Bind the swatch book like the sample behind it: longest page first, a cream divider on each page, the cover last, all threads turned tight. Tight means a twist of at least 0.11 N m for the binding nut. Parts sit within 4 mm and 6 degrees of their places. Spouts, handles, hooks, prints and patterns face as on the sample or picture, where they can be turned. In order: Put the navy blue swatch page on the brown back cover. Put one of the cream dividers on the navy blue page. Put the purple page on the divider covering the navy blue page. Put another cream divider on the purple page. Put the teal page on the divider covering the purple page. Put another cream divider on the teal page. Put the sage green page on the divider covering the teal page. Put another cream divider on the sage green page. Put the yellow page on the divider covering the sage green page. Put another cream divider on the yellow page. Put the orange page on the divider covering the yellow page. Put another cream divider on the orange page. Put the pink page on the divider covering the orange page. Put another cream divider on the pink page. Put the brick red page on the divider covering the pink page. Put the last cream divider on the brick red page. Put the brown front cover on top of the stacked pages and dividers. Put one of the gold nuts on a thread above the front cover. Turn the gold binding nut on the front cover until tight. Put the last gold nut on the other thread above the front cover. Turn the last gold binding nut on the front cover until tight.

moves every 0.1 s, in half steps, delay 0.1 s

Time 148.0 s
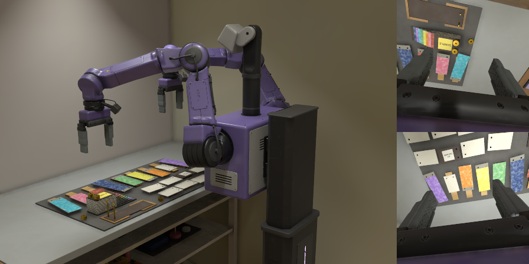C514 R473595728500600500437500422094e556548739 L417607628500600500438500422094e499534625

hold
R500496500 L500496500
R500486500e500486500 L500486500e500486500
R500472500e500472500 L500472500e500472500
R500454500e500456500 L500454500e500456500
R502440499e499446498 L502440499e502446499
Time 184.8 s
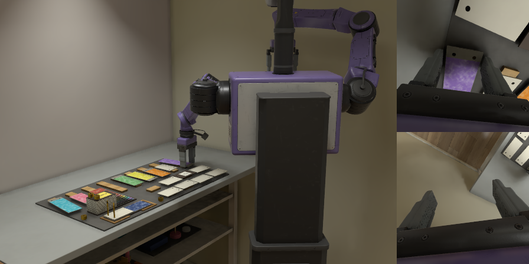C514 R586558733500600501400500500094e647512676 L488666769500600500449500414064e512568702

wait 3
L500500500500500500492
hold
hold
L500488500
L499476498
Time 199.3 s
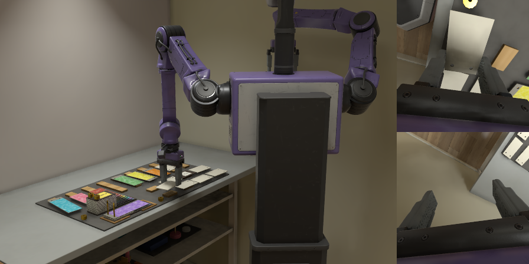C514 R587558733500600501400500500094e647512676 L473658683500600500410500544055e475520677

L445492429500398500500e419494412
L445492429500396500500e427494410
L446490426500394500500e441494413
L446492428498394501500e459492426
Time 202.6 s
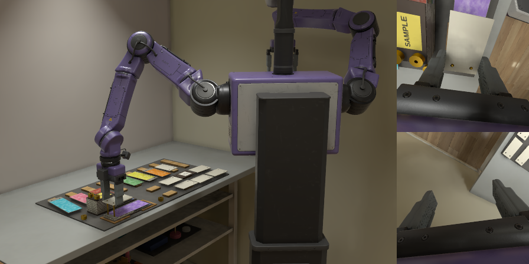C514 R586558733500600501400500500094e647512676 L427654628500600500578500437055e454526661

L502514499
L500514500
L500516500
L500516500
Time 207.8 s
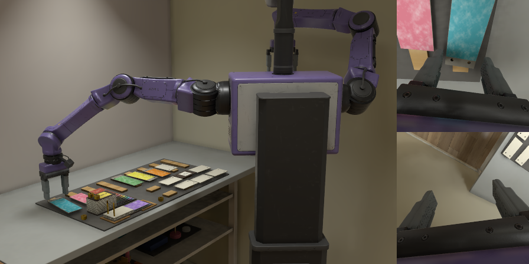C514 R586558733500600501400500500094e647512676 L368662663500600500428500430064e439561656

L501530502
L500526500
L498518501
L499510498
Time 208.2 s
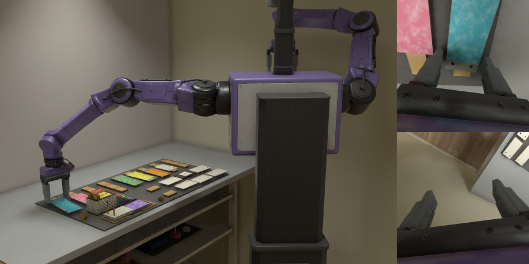C514 R586558733500600501400500500094e647512676 L369666663500600500428500431064e438565655

L500504500
hold
L501500502500500500484
hold
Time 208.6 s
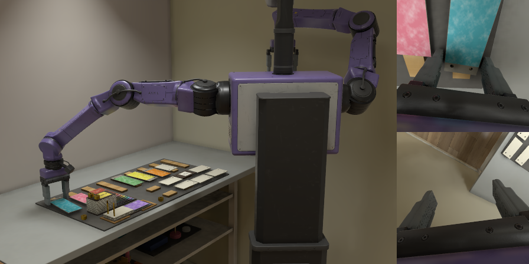C514 R586558733500600501400500500094e647512676 L368667663500600500428500431064e438566655

hold
hold
hold
L500500500500500500492
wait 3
L500488500
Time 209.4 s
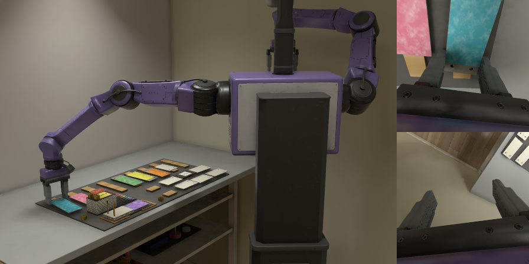C514 R586558733500600501400500500094e647512676 L368667663500600500428500431055e438566655

L500474500
L500448500e505460515
L502426499
L509410496500496500500
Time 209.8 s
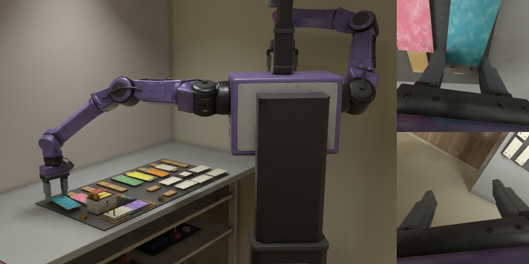C514 R586558733500600501400500500094e647512676 L368663663500600500428500431055e439563655

L517406490500488500500
L534422478500472500500
L552446465499454498500
L578470450499434498500
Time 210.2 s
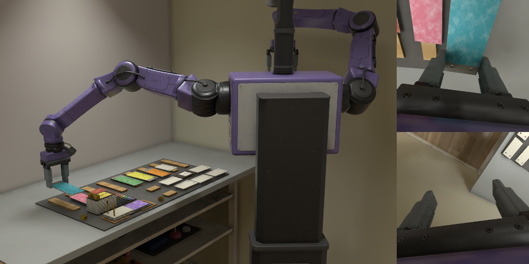C514 R586558733500600501400500500094e647512676 L371650662499600500434500425055e442551659

L599486438499418498500
L615494431500406500500
L622498425500400500500e548436526
L625498424499396498500
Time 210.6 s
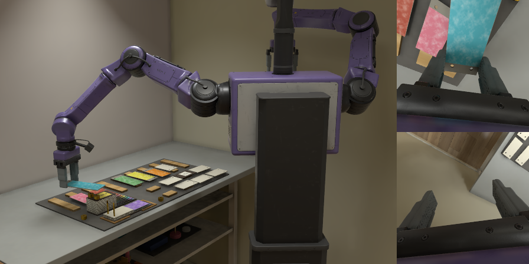C514 R586558733500600501400500500094e647512676 L386647653499600500471500404055e448538663

L627500423499396498500
L627500423499394498500
L625500424499396498500
L621500428499400498500
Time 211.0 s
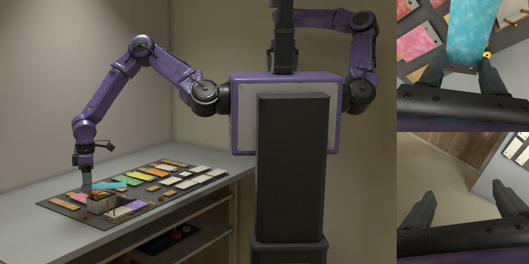C514 R586558733500600501400500500094e647512676 L403647642499600500520501402055e454529665

L614500433499408498500e518470492
L595502444499422498500e512478492
L574504455499440498500e505486491
L548514471500460500500e494496487
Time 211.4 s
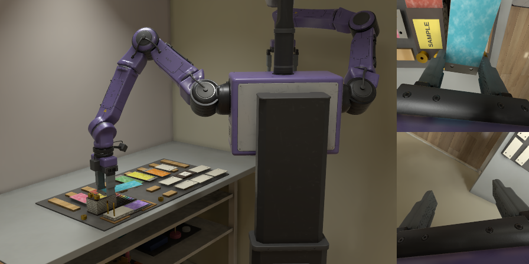C514 R586558733500600501400500500094e647512676 L423647631500600500569500428055e458524664

L527524483500478500500
L512528492
L504526498
hold
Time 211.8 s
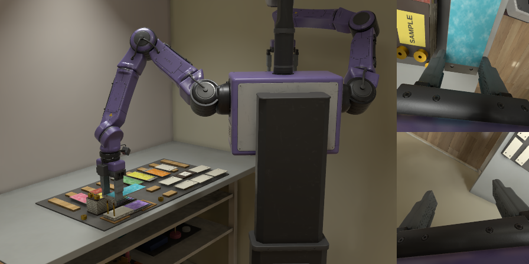C514 R586558733500600501400500500094e647512676 L427650628500600500578500438055e456524662

L500508500
hold
hold
hold
L500502500
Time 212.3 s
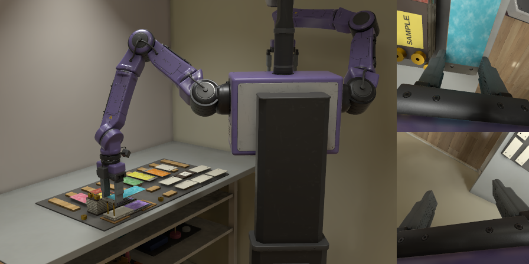C514 R586558733500600501400500500094e647512676 L427652628500600500578500438055e455525661

L500504500
L500508500
L500508500
L500510500
L500512500
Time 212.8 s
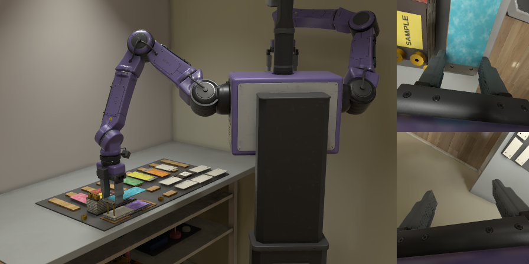C514 R586558733500600501400500500094e647512676 L427653628500600500578500438055e454525660

L500514500
L502516499
L502516499
L500514500
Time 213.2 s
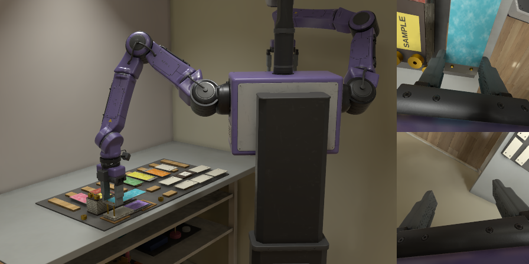C514 R586558733500600501400500500094e647512676 L427655628500600500578500438055e453527659

L500514500
L500514500
L500514500
L500514500
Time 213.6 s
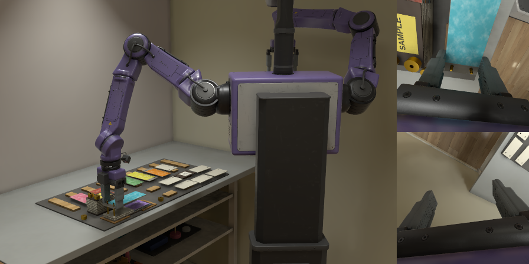C514 R586558733500600501400500500094e647512676 L427657628500600500578500438055e451528658

L500516500
L500516500
L500516500
L500514500
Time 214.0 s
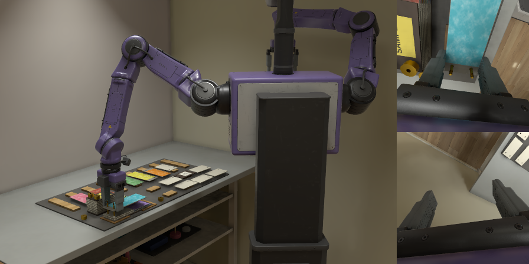C514 R586558733500600501400500500094e647512676 L427660628500600500578500437055e450529657

L502514499
L500514500
L500514500
L500516500
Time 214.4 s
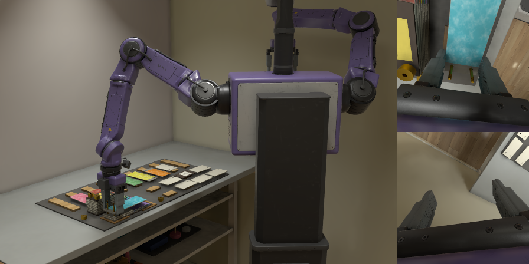C514 R586558733500600501400500500094e647512676 L427662628500600500578500438055e448531656

L502514499500500500510
L502508499500500500509
L500502500
L500500500
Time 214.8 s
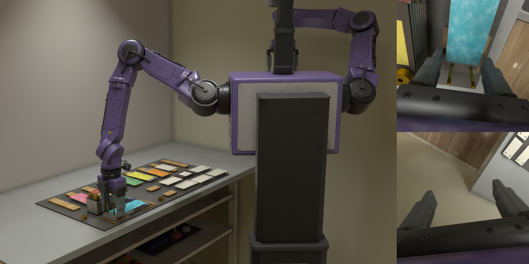C514 R586558733500600501400500500094e647512676 L427664628500600500578500437064e447532655

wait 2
L500490500
L500476500
L500450500
L503428501
